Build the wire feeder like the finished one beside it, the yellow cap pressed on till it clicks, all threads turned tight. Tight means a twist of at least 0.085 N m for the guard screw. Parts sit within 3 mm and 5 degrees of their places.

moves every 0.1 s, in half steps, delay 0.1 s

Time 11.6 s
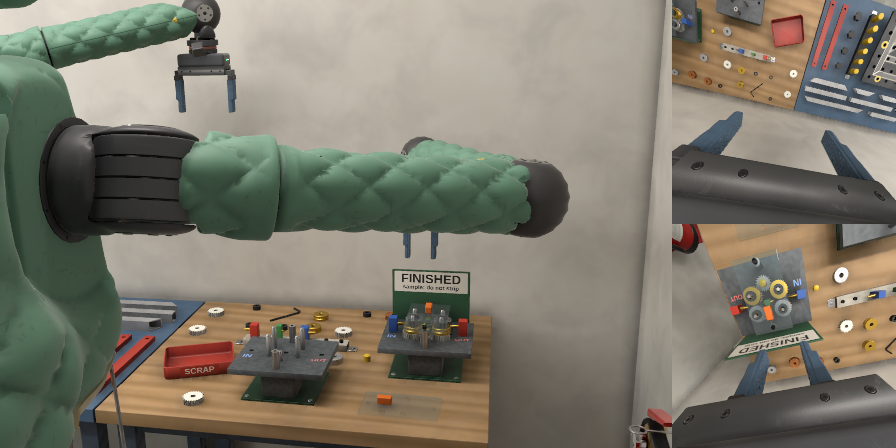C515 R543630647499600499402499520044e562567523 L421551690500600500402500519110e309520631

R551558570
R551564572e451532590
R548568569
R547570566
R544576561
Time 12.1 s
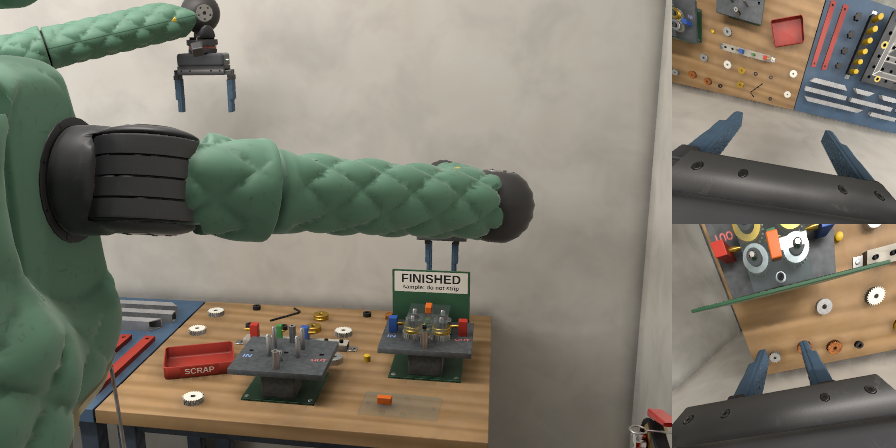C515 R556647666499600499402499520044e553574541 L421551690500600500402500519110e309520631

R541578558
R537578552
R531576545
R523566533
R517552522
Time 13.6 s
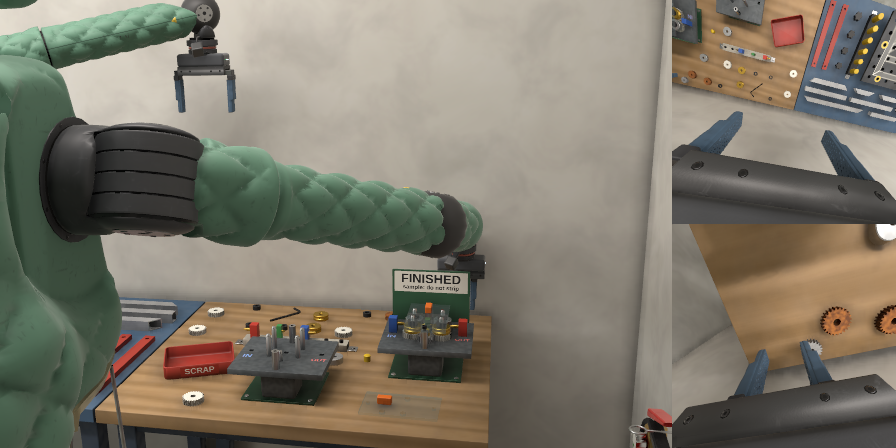C515 R567671684502600505403500522044e538583558 L421551691500600500402500519110e309519631

R479402520526512495500e520476487
R473420524526512493500
R473474524527512492500
R474532522525512493500
R481572516519508495500
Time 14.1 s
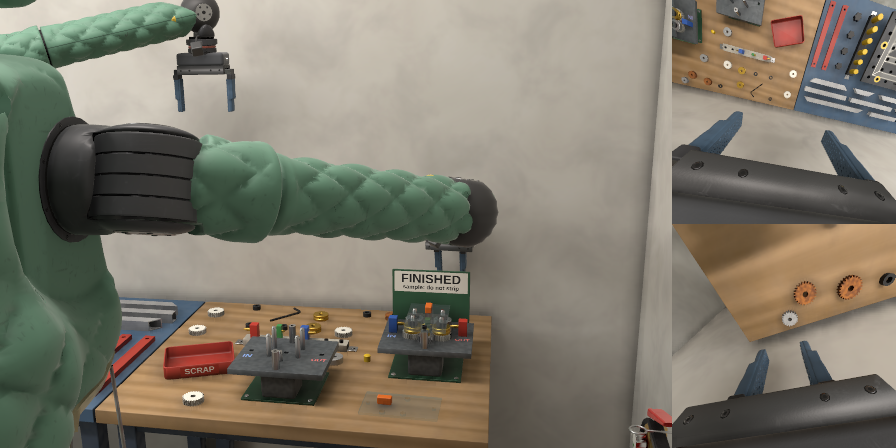C515 R562656690510596527405500532044e546580550 L420551690500600500402500519110e309520631

R487580510512506496500
R492566503508504497500
R494542500505502498500
R495518496
R495502496
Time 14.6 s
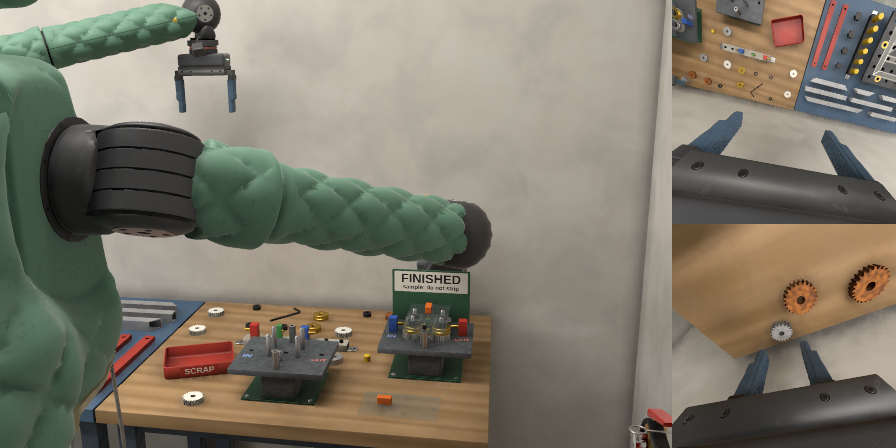C515 R560674693513593534407500536044e543588550 L421551690500600500402500519110e309520631

hold
R498496499
R498498499e475506529
R500514500e470512531
R500530500
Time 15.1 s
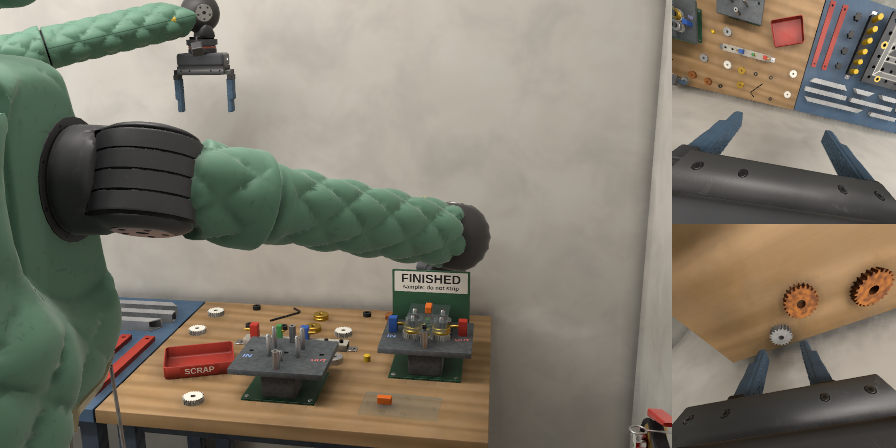C515 R560674693513593534407500536044e542588551 L421551690500600500402500519110e309520631

R498534499
R496524498
R500510496
hold
hold
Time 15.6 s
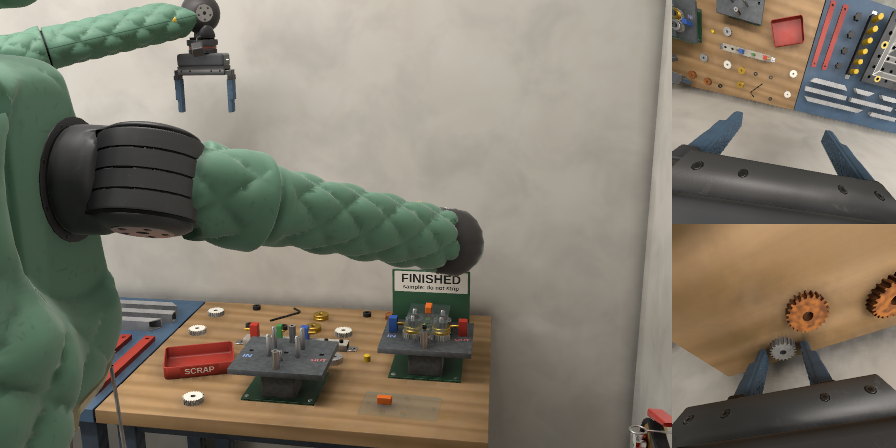C515 R560681693513593534407500536044e540591552 L421551690500600500402500519110e309520631

R496494498
R496494498500500500460
R496494498500500500460
R499494497501500498460
hold
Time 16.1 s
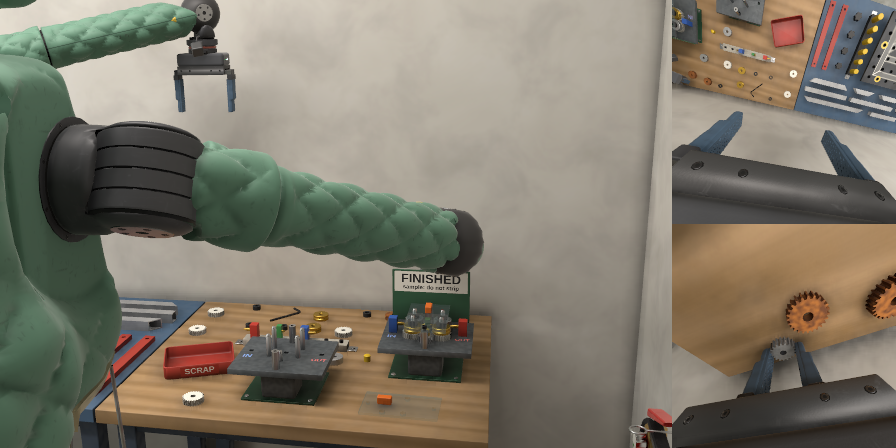C515 R560681693513593534407500536029e540591552 L421551690500600500402500519110e309520631

R497492497
R497474497
R495450496
R489420491
R474402485e513466499
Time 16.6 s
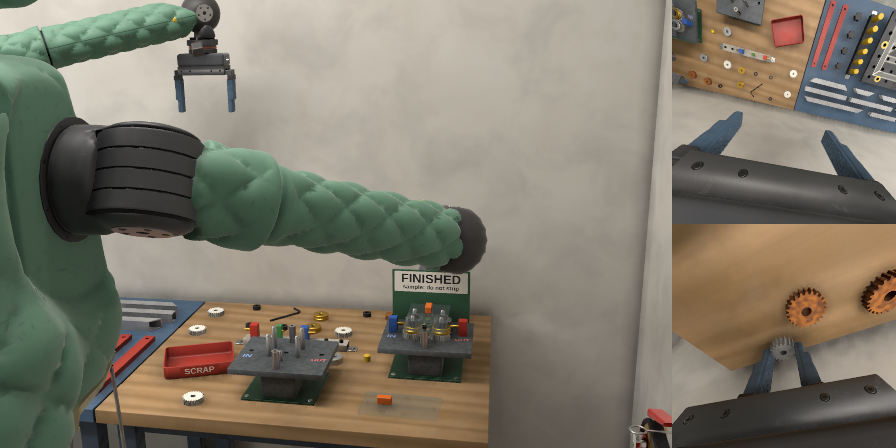C515 R560675692514593535407501536029e544587549 L421551690500600500402500519110e309520631

R463396474499498502500e519462490
R449402466e519468484
R437412457500498500500e520478478
R428428449500496500500e519484475
R422438443e518482477
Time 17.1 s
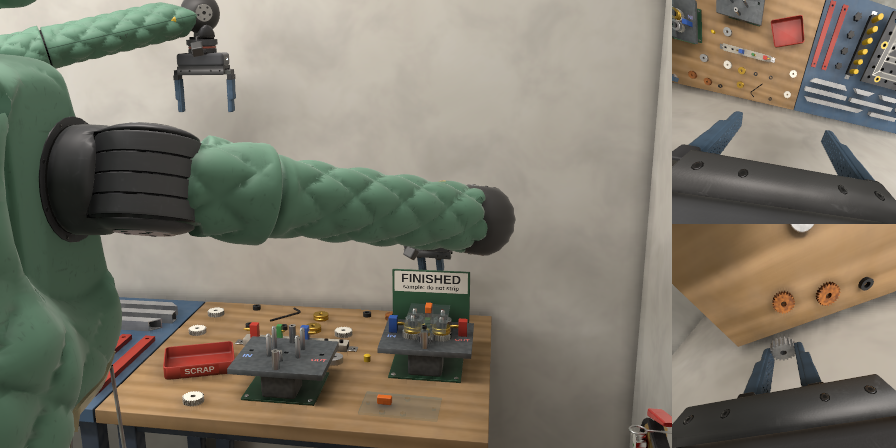C515 R548652685514593535406501535029e553577538 L420551690500600500402500519110e309520631

R419450439499496502500
R413458432499496502500
R411468427499494502500
R413476428
R413482426500496500500e507500483
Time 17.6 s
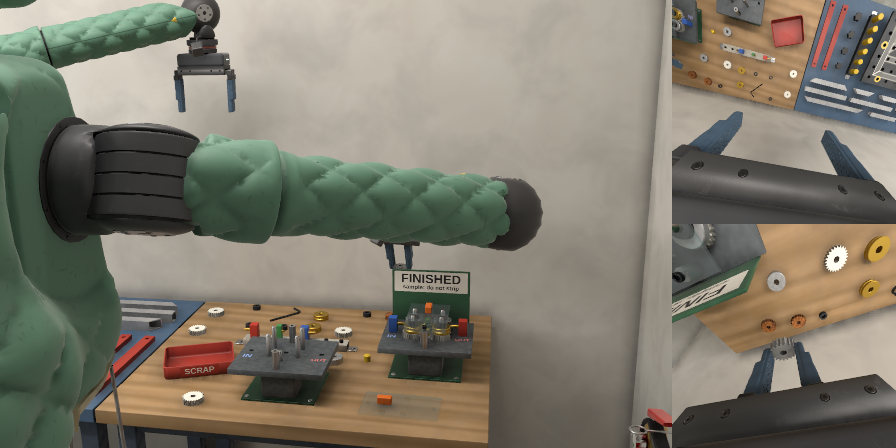C515 R527641668512593536405500531029e559573527 L421551690500600500402500519110e309520631

R413486422498496499500e507500483
R416490421498494499500e506500485
R415496418e506504485
R417498417499496502500e503508486
R420502416499496502500e504510484
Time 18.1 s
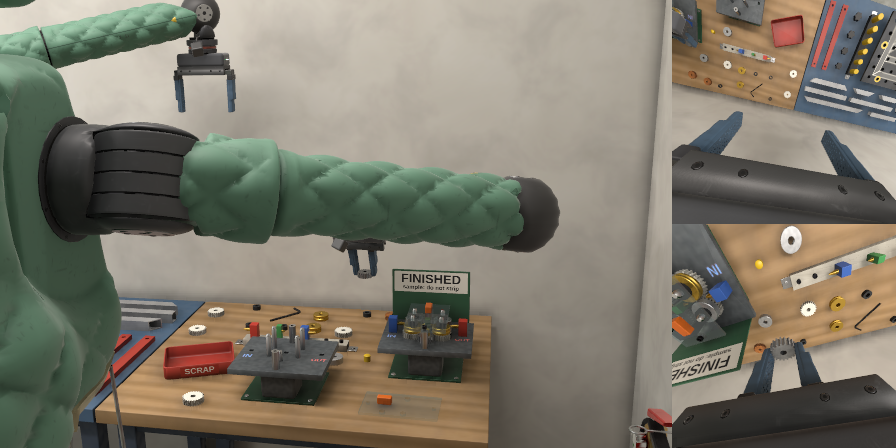C515 R506639649511593536404501528029e563572519 L420551690500600500402500519110e310520631

R422506415500494500500e504508484
R423510413
R427510414500496500500
R428514412499496502500
R430518411497496501500
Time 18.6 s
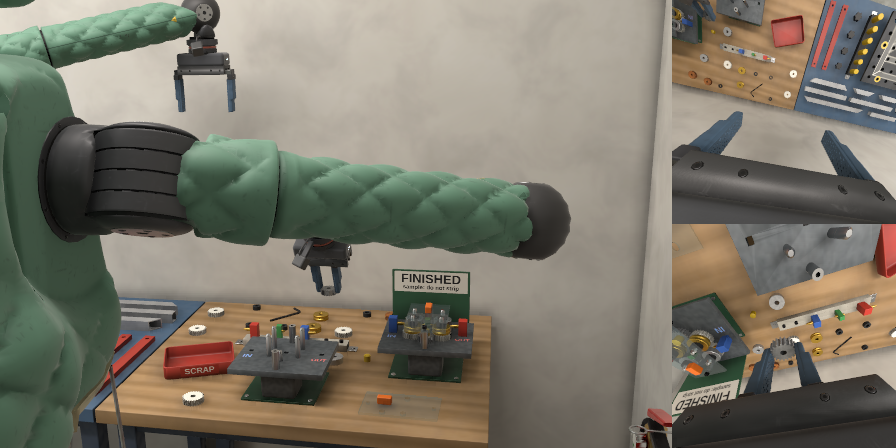C515 R486641627510592537403500524029e564574513 L420551690500600500402500519110e310520631

R431520409498496499500e500514496
R435522409500496500500
R441522416500496500500
R449526423500496500500
R459526440
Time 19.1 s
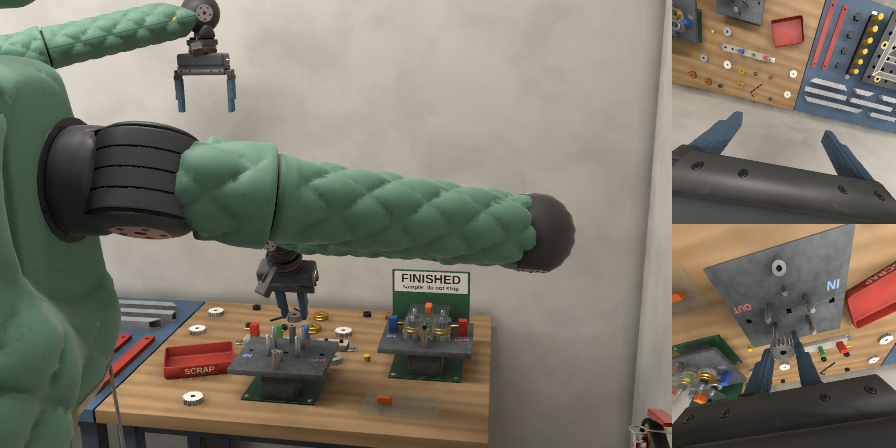C515 R470647605508593537402500521029e564578509 L420551690500600500402500519110e310520631

R473524461
R485514479
R493504491497498501500
hold
R498496499500500500500
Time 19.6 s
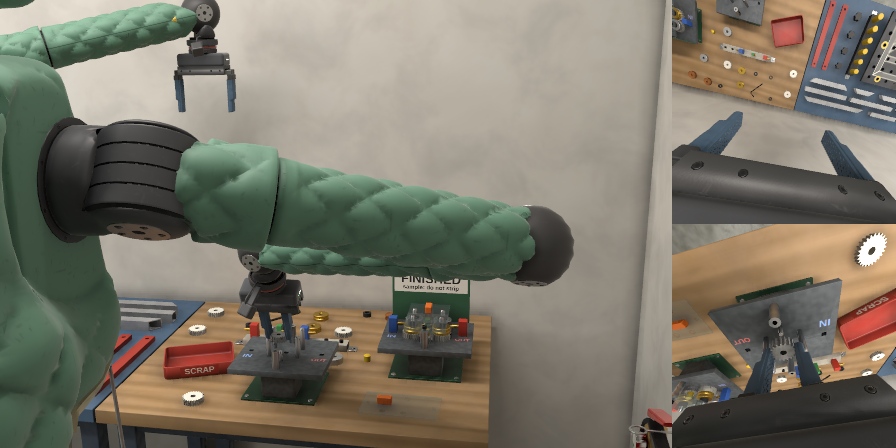C515 R465652598507593536402500520029e564581508 L421551690500600500402500519110e310520631

hold
hold
R501518498
R501538498501500498500e495514507
R501540498e494514509
